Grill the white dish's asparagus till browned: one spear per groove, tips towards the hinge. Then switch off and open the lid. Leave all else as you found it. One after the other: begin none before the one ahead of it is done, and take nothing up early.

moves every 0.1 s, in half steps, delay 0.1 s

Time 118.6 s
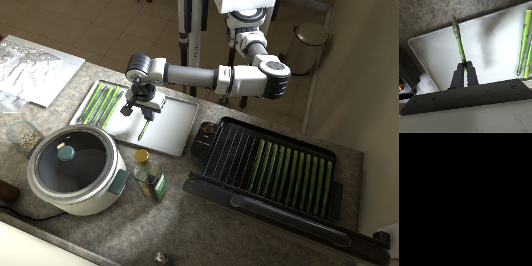C560 R466695373499600499406499533009e557643375

R624470432498502499500
R626476430498504499500
R627482429
R629490429498502499500
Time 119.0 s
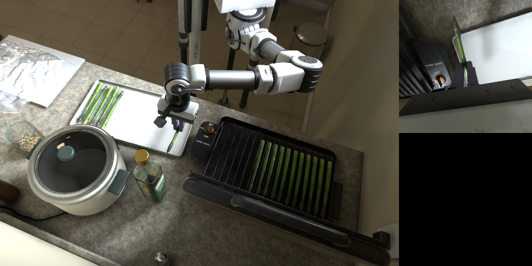C560 R491690359498600498406499535009e580644381

R628496431498502499500
R628500431498502499500
R629502429498502499500
R629504429498502499500
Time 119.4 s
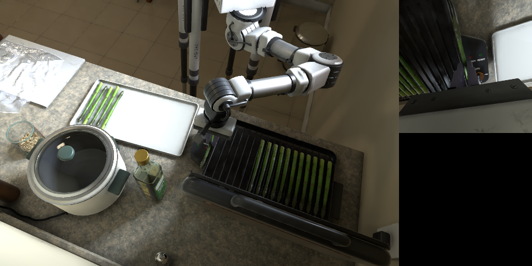C560 R516689345498600497407499536009e596649389

R624504432498502499500
R606504443
R579504456
R545502475
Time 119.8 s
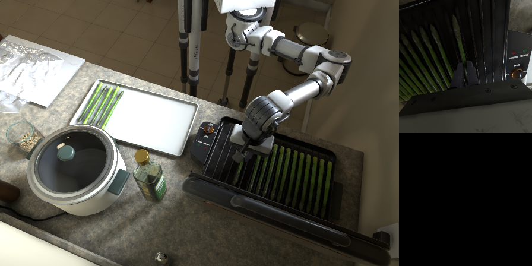C560 R538690333497600496407499537009e605653395

hold
hold
hold
hold
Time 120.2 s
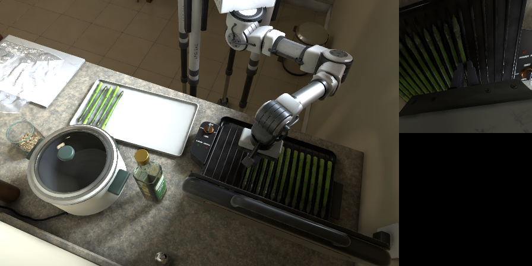C560 R540690332498600496407500537009e605653395

hold
hold
R498500499
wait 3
R499502502
R501506502
R503510503
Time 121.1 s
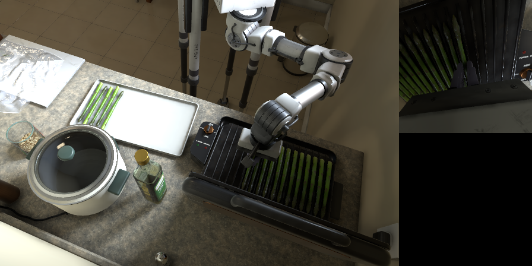C560 R539690332498600496407500537009e605653395

R503510503
R501510502
R502512501
R502512501
